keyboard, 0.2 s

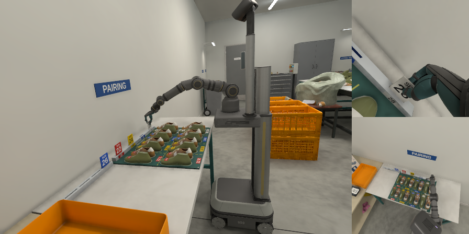R -256 389 1410, -5 100 6, -96 -7 27, 1, tips 13 32 104, 18 45 106, 3 46 105. Base. Camera 464, -2 24 97, 100 9 0

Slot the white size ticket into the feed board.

> f3 w1 k1 x1
